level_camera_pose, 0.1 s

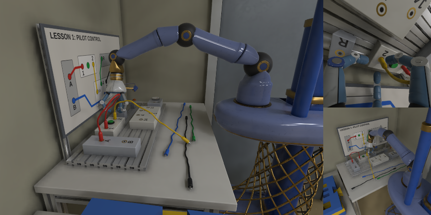R -216 293 796, -4 97 -25, -12 -26 -96, 42, tips 0 -29 133, 25 15 133, -25 14 133. Base. Camera 378, 0 32 95, 100 1 0
R446573449496597475488474404042t500500500i500500500m500500500 B500500500

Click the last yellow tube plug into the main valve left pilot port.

R450570456496597476483475405042
